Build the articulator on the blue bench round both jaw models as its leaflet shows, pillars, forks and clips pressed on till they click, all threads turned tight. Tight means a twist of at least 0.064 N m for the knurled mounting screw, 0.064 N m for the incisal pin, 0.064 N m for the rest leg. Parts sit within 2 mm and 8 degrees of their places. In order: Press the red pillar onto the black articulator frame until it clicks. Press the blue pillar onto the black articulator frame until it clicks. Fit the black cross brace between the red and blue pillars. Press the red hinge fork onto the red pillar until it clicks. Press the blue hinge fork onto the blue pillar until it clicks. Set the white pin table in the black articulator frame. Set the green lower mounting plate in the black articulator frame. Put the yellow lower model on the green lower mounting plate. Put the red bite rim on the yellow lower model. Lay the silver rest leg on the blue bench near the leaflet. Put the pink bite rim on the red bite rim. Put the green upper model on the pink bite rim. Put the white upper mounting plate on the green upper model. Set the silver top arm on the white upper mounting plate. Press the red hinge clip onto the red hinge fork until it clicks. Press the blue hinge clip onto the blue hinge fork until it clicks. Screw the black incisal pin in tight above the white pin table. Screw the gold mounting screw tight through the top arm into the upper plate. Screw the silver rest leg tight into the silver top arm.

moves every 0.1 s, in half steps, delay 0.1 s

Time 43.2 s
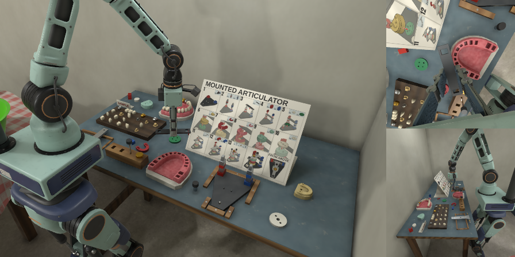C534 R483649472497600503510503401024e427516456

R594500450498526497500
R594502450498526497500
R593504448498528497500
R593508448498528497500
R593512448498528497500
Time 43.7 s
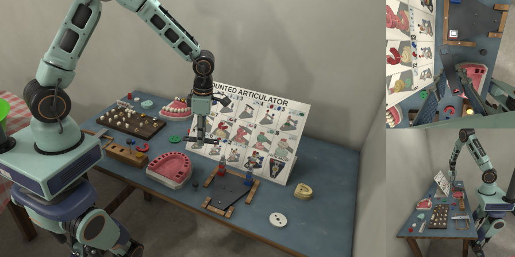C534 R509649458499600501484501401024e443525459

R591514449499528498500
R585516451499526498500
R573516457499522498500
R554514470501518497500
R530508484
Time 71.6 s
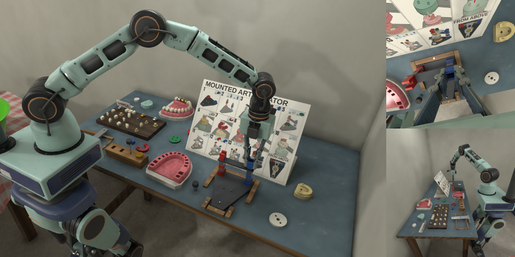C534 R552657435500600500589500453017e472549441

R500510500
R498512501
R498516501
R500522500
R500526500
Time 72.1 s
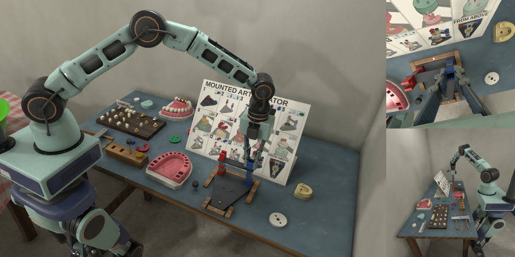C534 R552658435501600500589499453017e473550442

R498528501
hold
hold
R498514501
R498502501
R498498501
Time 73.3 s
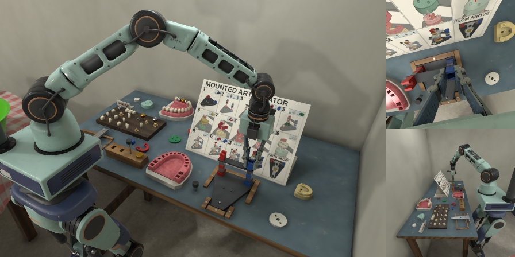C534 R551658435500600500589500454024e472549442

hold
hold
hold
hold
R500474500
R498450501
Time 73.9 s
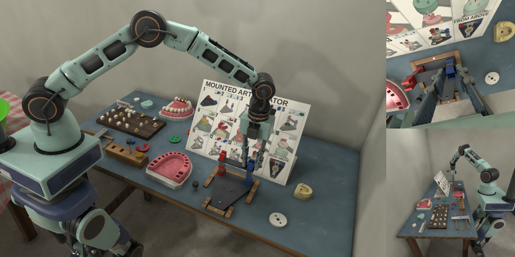C534 R551658435500600500589500454030e473550442

R490448510
R477462523
R457476544
R439482564498502501500
R427488574
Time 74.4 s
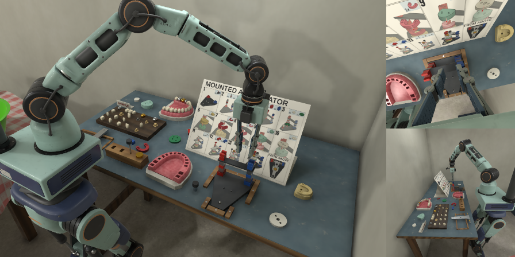C534 R545647442500600500588499453030e466541444

R422490578
R421494576
R424496577499502503518
R424498577
R422498578
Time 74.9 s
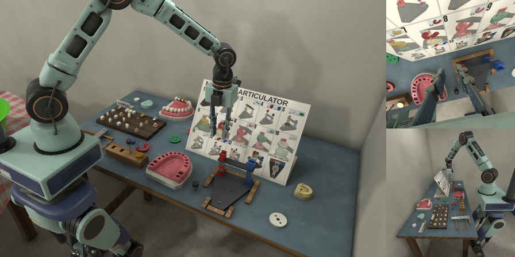C534 R525645461500600499588499452030e451529453

R422500578500500500500
R424502579
R426504580
R426506580
R427508582e461494532
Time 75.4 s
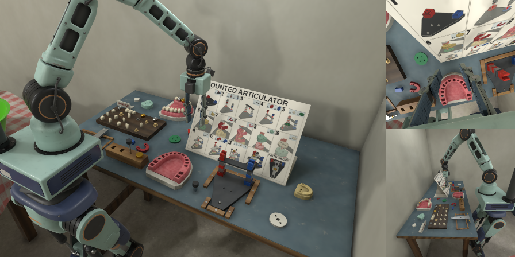C534 R502645485500600498588499452048e437522460

R429508580500502500500
R430510585
R430512585
R434512584
R435512589
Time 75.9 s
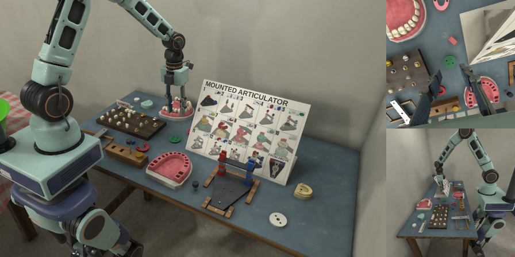C534 R482648508500600497587498451048e428521469

R438514589
R436516590502498499500
R439518588
R440516590
R441520591
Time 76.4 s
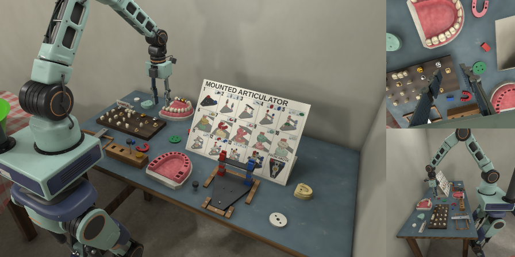C534 R464652532501600497588498452048e421526480

R442520589
R440522590503498501500
R440522590
R443524590
R443526590
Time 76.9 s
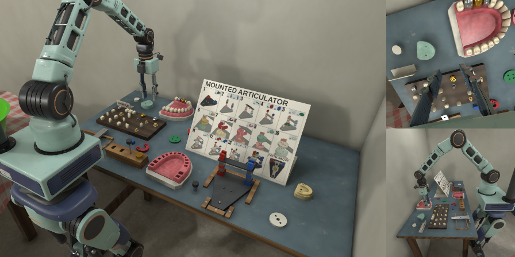C534 R448658557501600497588498453048e415535494

R442530589504500499500
R442532589
R445534586503498501500
R447536585
R455534572
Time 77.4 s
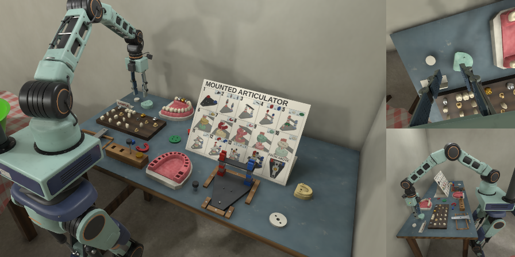C534 R433665579501600498588499453048e409552507

R465528555504500502500
R483516531
R497504509503500501500
hold
hold
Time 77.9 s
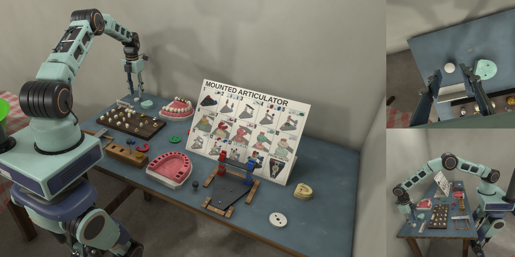C534 R426671591500600500588500453048e407564514

hold
hold
R498518501
R496536505
R496542505
R498536501
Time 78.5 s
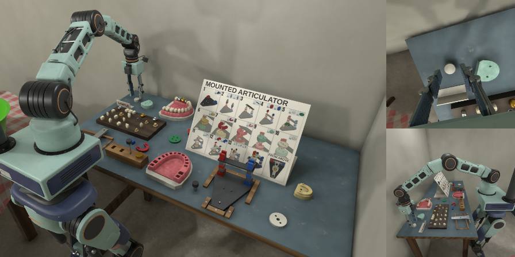C534 R425675591500600500588500453048e407566515

R500520500
hold
hold
R500500500500500500478
hold
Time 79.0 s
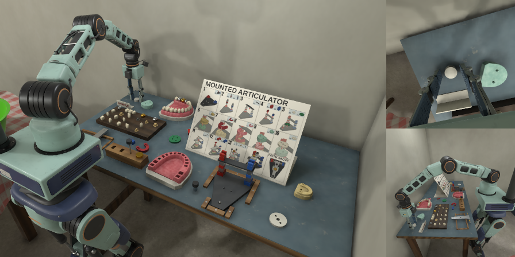C534 R425680592500600500588500453048e407569516

hold
hold
hold
hold
R500500500500500500496
hold
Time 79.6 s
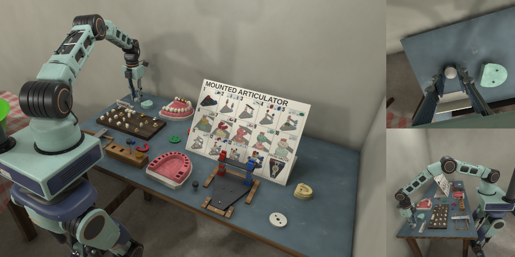C534 R425680592500600500588500453029e407569516

hold
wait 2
R500480500
R503458493
R511450473
R522454451
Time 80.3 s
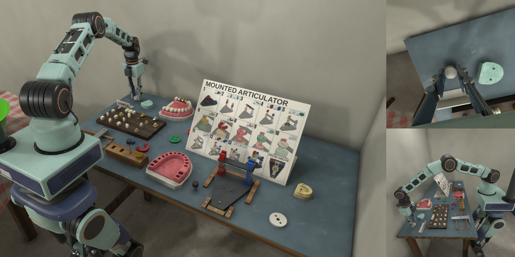C534 R425675591500600500588500453029e407566515

R532460430500500500500
R536464415e504420453
R536472407
R536480407
R536486405
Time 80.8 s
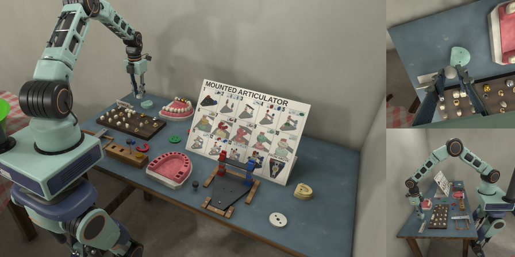C534 R433665574500600502588501453029e409544503

R535488403
R535490403
R535494403
R535496403
R534496401
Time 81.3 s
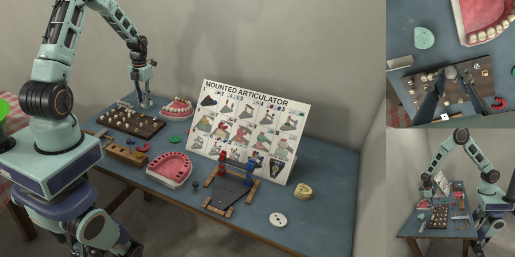C534 R444662545500600501588500453029e414530489

R536494400
R535496403
R535496403
R536496400
R533496404
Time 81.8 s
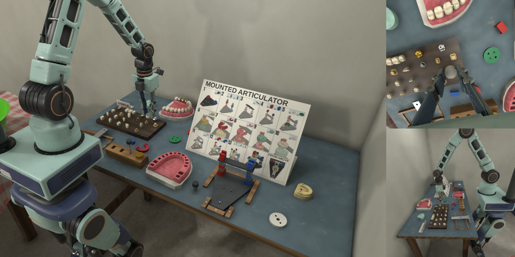C534 R454661518500600501588500453029e419522474

R535498403
R534498401
R534496401
R533496404
R534498408497500499500
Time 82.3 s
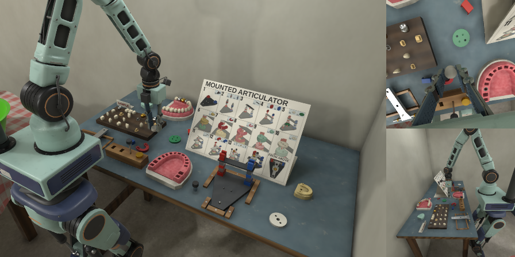C534 R462660493500600501588500453029e423517461

R527498423
R521498442
R510500469
R503500491498500501500
hold
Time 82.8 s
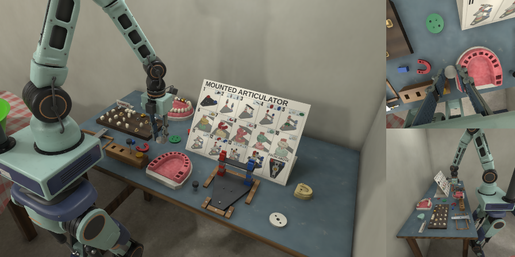C534 R470659472500600501588500453029e426515453

hold
hold
B500497500
B500491500
B500485500
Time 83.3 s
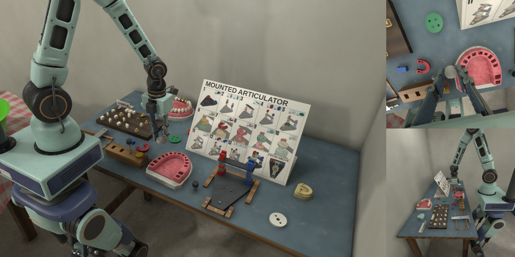C534 R471659472500600500588500453029e427515453

B500480500
B500476501
B501471501
B501468501
B500467500
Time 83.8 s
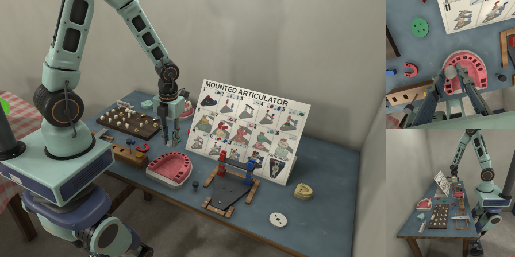C534 R482659466500600500588500453029e437515448

B500466500
R500500500 B500465501
B501466501
B501469500
B500472500
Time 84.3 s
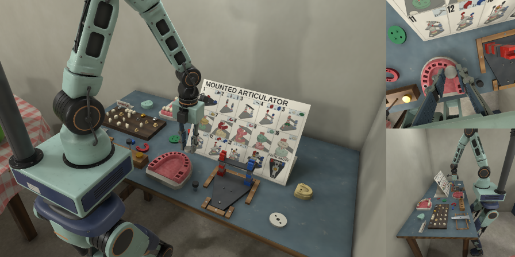C534 R497659458500600500588500453029e454515439

B500476501
B500480501
B500486500
B500492500
hold
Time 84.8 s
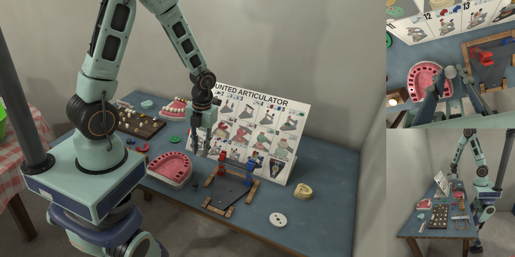C534 R509659452500600500589500453029e465515433

hold
hold
hold
R499500496
R496504476
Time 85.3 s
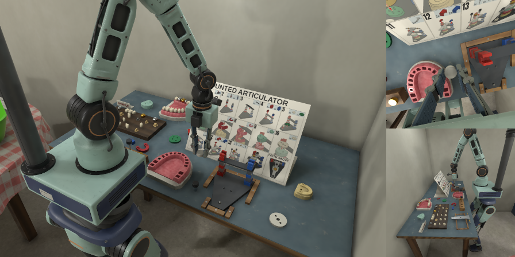C534 R509659452500600500589500454029e465515433

R496510452
R509516428500502500500
R528520413
R541524407
R549528411
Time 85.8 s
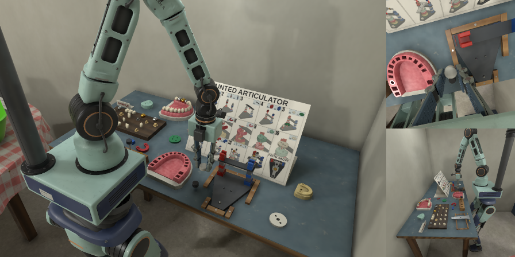C534 R512663435500600501588501453029e470515428

R546532415
R541536419
R531532435499498498500
R520524455
R511512478
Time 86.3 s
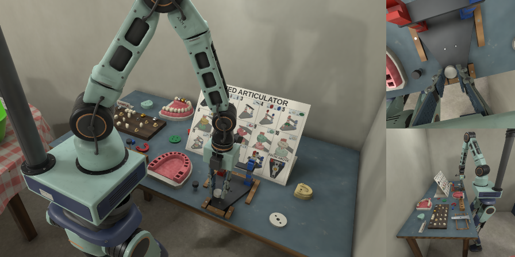C534 R523672414500600501588501453029e485522418

R503502493
hold
R500500500
hold
hold
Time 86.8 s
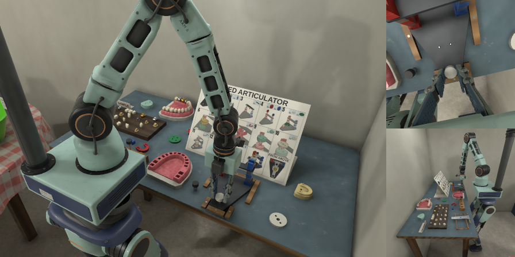C534 R524673412500600500589500453029e487523416

hold
R499502496
R498504489498502501500
R499506491
R501508497500500500500
R500508500
